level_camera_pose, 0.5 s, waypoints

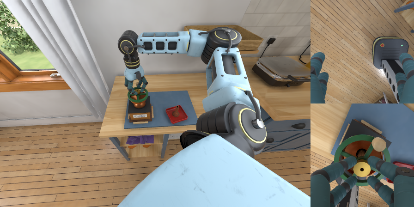R -92 377 415, 0 100 0, 84 0 55, 16, tips 18 -16 131, 19 16 131, -19 16 131, -19 -17 131. L -457 332 -153, 0 100 0, 70 0 72, 112, tips 19 66 131, 19 -66 131, -19 -66 131, -19 66 131. Base. Head -46 50. Camera 1378, 0 76 65, 100 0 0
R477594354500600500584500555016t500500500i500500500m500500500r500500500 L386583212500600500570500572112t500500500i500500500m500500500r500500500 B500500500 E500500

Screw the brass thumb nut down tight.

R477596354500600500468500595016i500501500
